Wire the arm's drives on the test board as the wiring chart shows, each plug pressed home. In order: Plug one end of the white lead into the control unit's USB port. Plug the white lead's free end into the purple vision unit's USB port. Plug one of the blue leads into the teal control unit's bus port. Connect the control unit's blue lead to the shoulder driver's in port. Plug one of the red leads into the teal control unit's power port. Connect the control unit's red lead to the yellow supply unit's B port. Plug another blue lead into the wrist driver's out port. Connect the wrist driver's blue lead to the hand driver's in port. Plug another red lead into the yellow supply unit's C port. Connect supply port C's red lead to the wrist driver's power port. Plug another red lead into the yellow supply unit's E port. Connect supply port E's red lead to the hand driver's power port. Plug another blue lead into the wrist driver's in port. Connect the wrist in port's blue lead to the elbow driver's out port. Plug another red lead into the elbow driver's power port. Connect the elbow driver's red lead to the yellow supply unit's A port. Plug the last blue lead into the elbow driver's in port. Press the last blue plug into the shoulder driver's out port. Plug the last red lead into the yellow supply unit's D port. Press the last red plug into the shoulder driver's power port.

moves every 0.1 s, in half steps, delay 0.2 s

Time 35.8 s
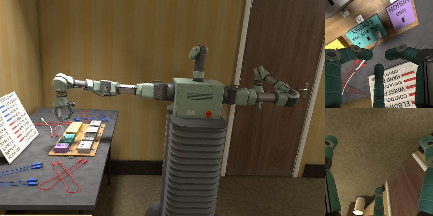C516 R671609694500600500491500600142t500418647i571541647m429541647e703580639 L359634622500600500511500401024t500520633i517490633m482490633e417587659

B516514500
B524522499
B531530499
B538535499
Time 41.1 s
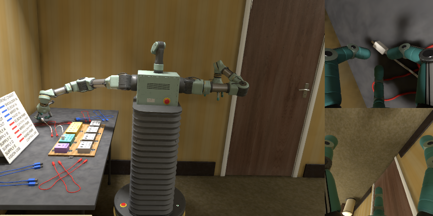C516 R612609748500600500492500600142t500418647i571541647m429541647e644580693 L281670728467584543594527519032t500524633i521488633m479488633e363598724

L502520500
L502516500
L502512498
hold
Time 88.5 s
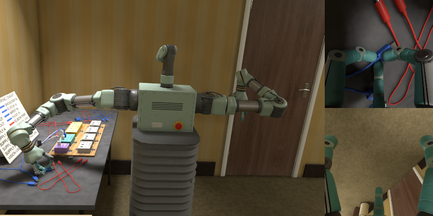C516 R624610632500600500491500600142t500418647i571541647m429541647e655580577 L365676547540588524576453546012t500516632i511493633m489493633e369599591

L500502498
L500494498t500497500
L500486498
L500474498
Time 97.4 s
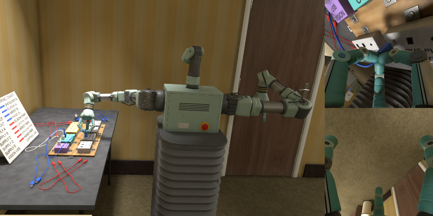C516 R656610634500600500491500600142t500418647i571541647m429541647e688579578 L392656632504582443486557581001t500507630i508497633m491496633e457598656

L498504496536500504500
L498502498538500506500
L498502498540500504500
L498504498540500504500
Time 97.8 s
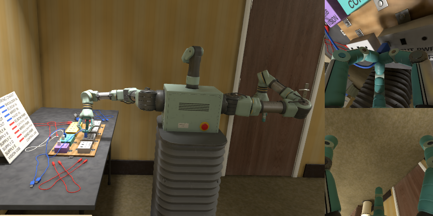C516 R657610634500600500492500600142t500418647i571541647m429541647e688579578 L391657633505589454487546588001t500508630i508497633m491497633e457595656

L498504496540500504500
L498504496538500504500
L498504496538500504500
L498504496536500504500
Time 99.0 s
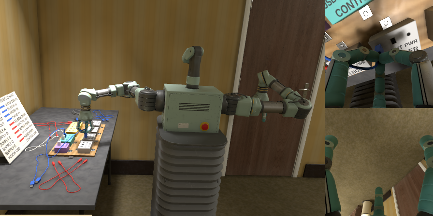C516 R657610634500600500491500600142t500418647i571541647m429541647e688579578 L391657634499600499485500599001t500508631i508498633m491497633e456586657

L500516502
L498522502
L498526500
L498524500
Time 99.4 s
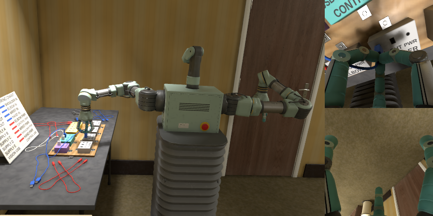C516 R657610634500600500492500600142t500418647i571541647m429541647e688579578 L391657634500600500486500599001t500508631i508497633m491497633e456586657

L500528500
L500530500
L500530500
L500528500
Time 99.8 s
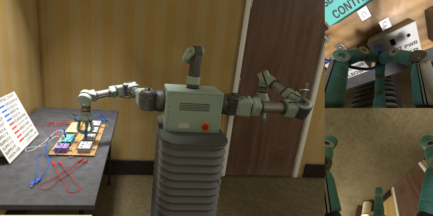C516 R657610634500600500491500600142t500418647i571541647m429541647e688579578 L391658634499600500486500599002t500508631i508497633m491497632e455587657

L500520500
L500512500t500493496
L500510500t500497498i489505492m511504493
Lt500505501i500498497m500498498
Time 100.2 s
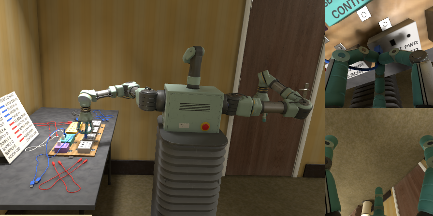C516 R657610634500600500491500600142t500418647i571541647m429541647e688579579 L391658634499600500486500599002t500508630i508497633m491497632e455587657

Lt500511503i508494500m493494501
Lt500513503i509493500m491493501
Lt500508502i509493502m491494502
Li507495502m493495502
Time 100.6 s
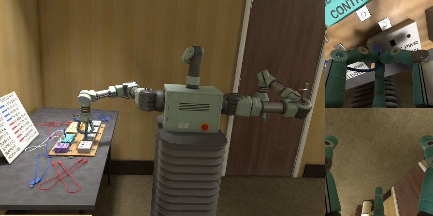C516 R656610634500600500491500600142t500418647i571541647m429541647e688579578 L391659634500600500486500599007t500513631i510495631m490495631e455587657

hold
Li500500501m500500501
Lt500499500i499501500m501501500
Lm502501500
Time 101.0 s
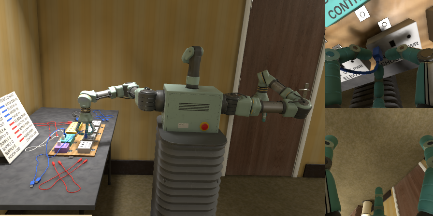C516 R656610634500600500492500600142t500418647i571541647m429541647e688579578 L391660634500600500486500599027t500521633i519489633m481489633e455588657

hold
Li499501500
hold
L500492498t500505500i503498500m496498500
L500464498t500513501i511494501m489494501
L500428496t500515505i518490510m482490510
L502400486506504498500t500518512i516491512m484491512e494434498
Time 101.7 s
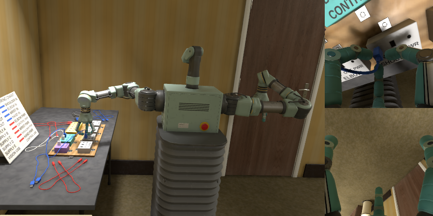C516 R656610634500600500491500600142t500418647i571541647m429541647e688579578 L391660634500600500486500599026t500521633i518490633m482489633e455587657

L504390470512510496500
L510404438518514496500
L514424412520516496500t500502502
L518456390522518494500
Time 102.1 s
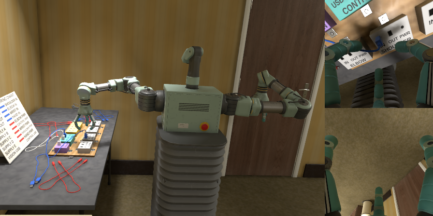C516 R656610634500600500492500600142t500418647i571541647m429541647e688580578 L392644632501600503489497599068t500542644i536479644m464479644e455577656

L520480380522518494500
L522494376522518496500e410488442
L522498376522518498500e404498432
L522500376522518498500e398502418
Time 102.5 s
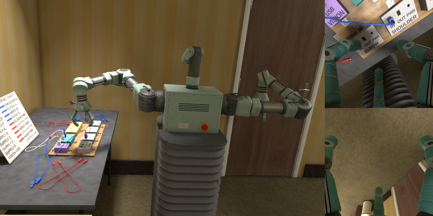C516 R656610634500600500492500600142t500418647i571541647m429541647e688580578 L395634615505598517499483599070t500543646i537479645m463479645e443566650

L522502376522518498500e396504404
L522512376522518498500e398514394
L522528382522518500500
L518556400524516500500
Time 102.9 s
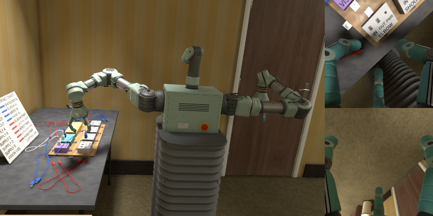C516 R656609634500600500491500600142t500418647i571541647m429541647e688580578 L399634592509595530510469595070t500543646i537479645m463479645e425566635

L514582424524516500500
L508596454520514500500
L504596478516512502500
L500584494510508502500
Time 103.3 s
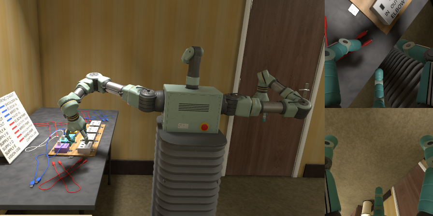C516 R656609634500600500492500600142t500418647i571541647m429541647e688580578 L402643574513589543520455587070t500543646i537479645m463479645e408572614

L500568498e490540480
L500540498e500530494
hold
L502500498
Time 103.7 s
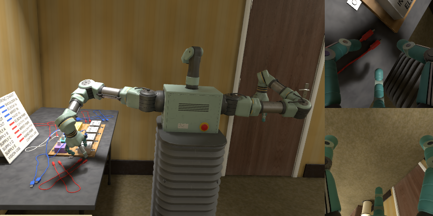C516 R656609634500600500492500600142t500418647i571541647m429541647e688580579 L402660572516586549525448582070t500543646i537479645m463479645e403581605

hold
hold
L480504512504498512500
L462510524508496524500
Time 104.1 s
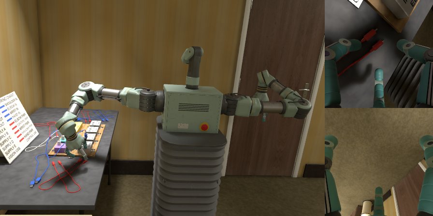C516 R656609634500600500491500600142t500418647i571541647m429541647e688580579 L403662571515586549525449582070t500543646i537479645m463479645e403583605

L454514528510496530500
L460518524508496526500
L472522516504498516500
L482524510502498508500
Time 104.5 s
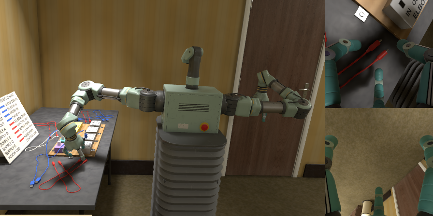C516 R656609634500600500491500600142t500418647i571541647m429541647e688580579 L397664575505585552530449581070t500543646i537479645m463479645e403582605

L490524504
L498520500
L510512496
L520504494
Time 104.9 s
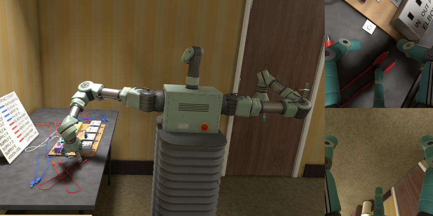C516 R656609634500600500491500600142t500418647i571541647m429541647e688580579 L393668578498584554532449580070t500543646i537479645m463479645e403583605

L526500492
L526498492
L518498492
hold
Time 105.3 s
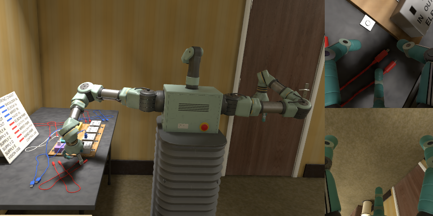C516 R656609634500600500492500600142t500418647i571541647m429541647e688580579 L395670577498584554532449580070t500543646i537479645m463479645e403584604

hold
Lt500496496i496502495m504502495
Lt500492492i490506488m511506488
L502500498t500489488i490506489
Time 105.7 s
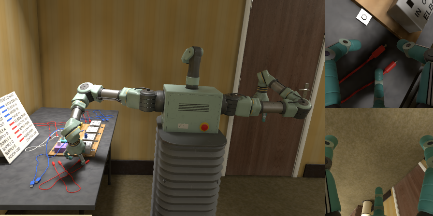C516 R656609634500600500492500600142t500418647i571541647m429541647e688580579 L398670576498584554532449580070t500543646i537479645m463479645e403584604

Lt500489491i491505493m509505493
Li492505498m508505498
Lt500496498i494503499m505503499
Lt500497499i495503499m505503499
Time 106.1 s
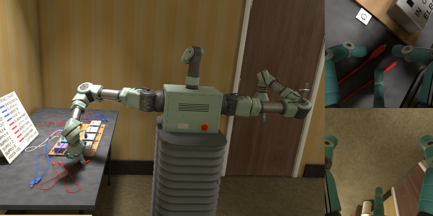C516 R656609634500600500492500600142t500418647i571541647m429541647e688580579 L398670576498584554532449580045t500531634i526485634m474485634e403584604

Lt500495500i496502500m504502500
Lt500493500m503502500
Lt500497499i498501499m502501499
Lt500498500i499500500m501501500
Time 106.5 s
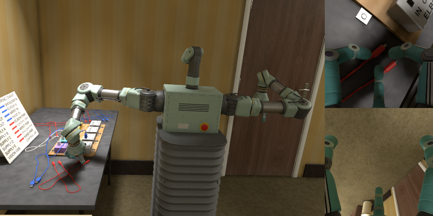C516 R656609634500600500491500600142t500418647i571541647m429541647e688580579 L398670576498584554532449580031t500526633i519489633m481489633e403584604

Lt500500499i498501499m502501499
Lt500498499i495503498m505503498
L498500498500500496500t500499500i499501500m501501500
L498502498498500492500t500499501i502499501m499499501
L498504498496500488500
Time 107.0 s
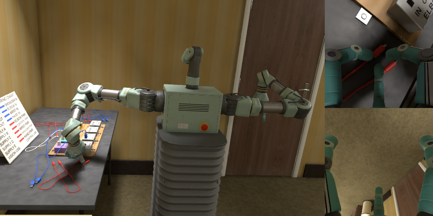C516 R656609634500600500491500600142t500418647i571541647m429541647e688580579 L398670576498584554532449580023t500521632i516491632m484491632e403584604

L498506498496500486500
L496508498496500486500
L498508498496500486500m499500500
L498508498496500486500
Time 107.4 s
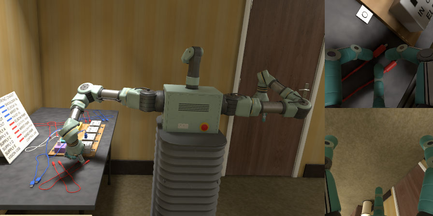C516 R656609634500600500492500600142t500418647i571541647m429541647e688580579 L397671576503585553529449581024t500520633i517490633m483490633e403585604

L498506498496500486500
L498506498498500490500
L498506498498500494500
L500506496
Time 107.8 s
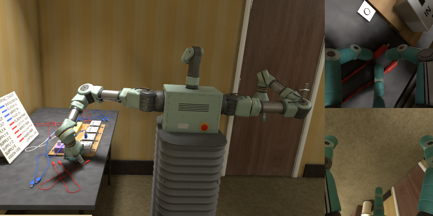C516 R656609634500600500491500600142t500418647i571541647m429541647e688580579 L397673576511586550524448582024t500520633i518490633m483490633e403586604

L500506496
L502506498
L502506498
L502506498
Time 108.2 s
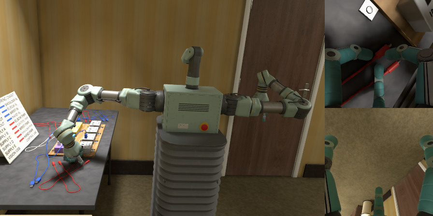C516 R656609634500600500492500600142t500418647i571541647m429541647e688580579 L397675576513586550523449583024t500520633i518490633m483490633e403587604

L500506498
L500508498
L500506498
hold
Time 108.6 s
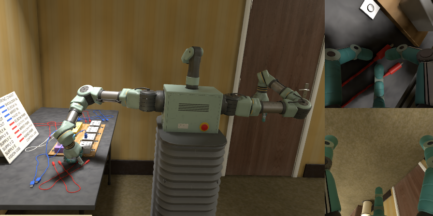C516 R656609634500600500492500600142t500418647i571541647m429541647e688580579 L397676576513586550523449583024t500520633i518490633m483490633e403588604

R500498498 L500504500m500498501
Lt500496500i496500501m503500501
Lt500495500i496501501m504501501
Lt500495500i496501501m504501501
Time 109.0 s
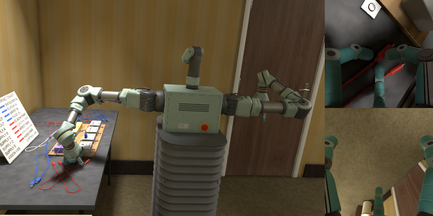C516 R656610634500600500491500600142t500418647i571541647m429541647e688580579 L397677575513586549523449583023t500520633i518491632m483492632e403588603

Lt500501500i496501500m504501500
Li495502500m505502500
Li495502500
Li496502500m504502500
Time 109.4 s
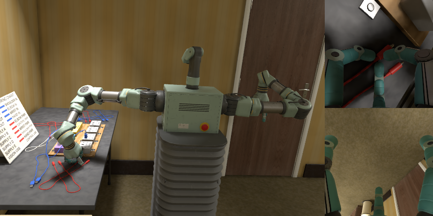C516 R657610634500600500492500600142t500418647i571541647m429541647e688580579 L397676576513586550523449583016t500517632i513493633m487493633e403588603

Li495502500m505502500
Li500499500m502500500
Lt500497500i497501498m503501498
Lt500495498i494502496m505502496
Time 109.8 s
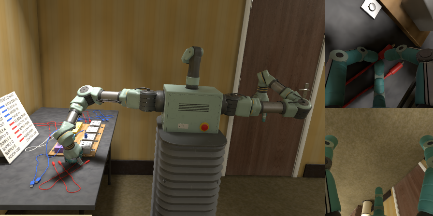C516 R656610634500600500492500600142t500418647i571541647m429541647e688580579 L397677575513586550523449583010t500519632i509495633m491496633e403588603

L500500500
L500498500
L500492500
L500484500
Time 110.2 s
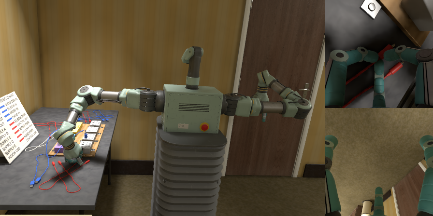C516 R656610634500600500492500600142t500418647i571541647m429541647e688580579 L397677576513586550523449583009t500517631i509496633m491496633e403588603

L500472498e504492512
L502460498t500499500i495502497m506502497
L500448498
L500442500i494502497
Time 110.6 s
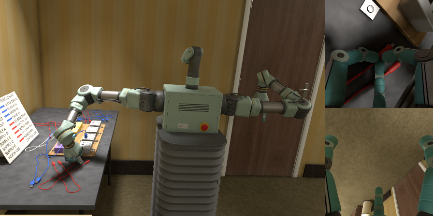C516 R656609634500600500491500600142t500418647i571541647m429541647e688580579 L397674576513586550523449583006t500515630i508496632m491497632e403587604

L500456500t500499500
L502476498
Lt500499500m506502496
Li494502496
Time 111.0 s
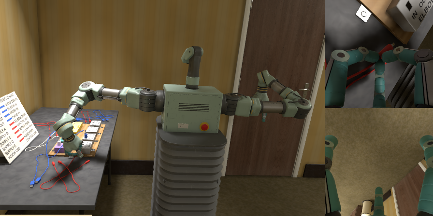C516 R656609634500600500491500600142t500418647i571541647m429541647e688580579 L397665576513586549523449583006t500514630i508497633m491497633e404582607

hold
L500492500t500498500i493503495m508502495
L500460500t500496499i490504493m510504493
L500422500m511504492
